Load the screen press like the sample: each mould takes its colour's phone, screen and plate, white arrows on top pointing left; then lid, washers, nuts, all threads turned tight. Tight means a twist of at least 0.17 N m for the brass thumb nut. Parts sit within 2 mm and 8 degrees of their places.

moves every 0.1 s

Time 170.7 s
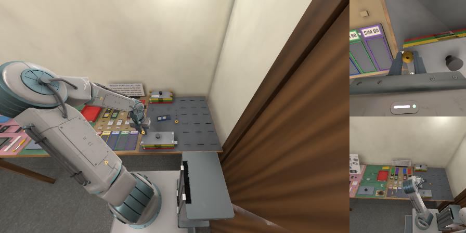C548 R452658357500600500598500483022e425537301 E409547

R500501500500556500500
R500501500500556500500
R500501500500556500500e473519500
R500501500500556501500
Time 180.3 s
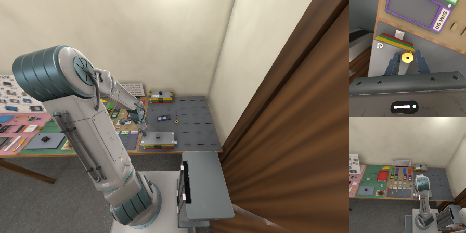C548 R452658358500600500444500583033e447530304 E409547

R500500500500444500500
R499500500500448499500
R500499500500467500500
R500499500500488500500
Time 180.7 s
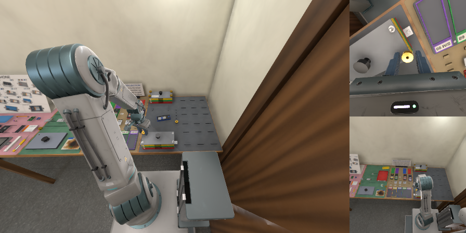C548 R452658358500600500407500536033e452529305 E409547

R500500500
hold
R500500500500504500482
R500500500500523500500
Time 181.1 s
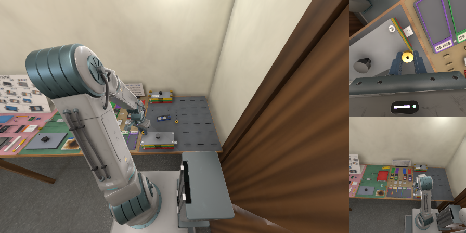C548 R452658358500600500409500542022e452529305 E409547

R500500500500544501500
R499500500500554501500e484502498
R499500500500556500500
R499500500500557500504
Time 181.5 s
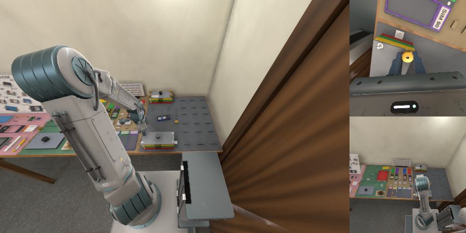C548 R452658358500600500456500590022e446530304 E409547

R499500500500557500500
R499500500500556500500
R499500500500556501500e480506498
R499500500500556501500
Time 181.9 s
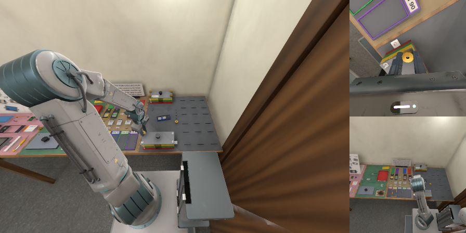C548 R452658357500600500547500588022e439532303 E409547

R499500501500556500500
R499500501500556500500
R499501501500556500500
R500501501500556500500e475511499
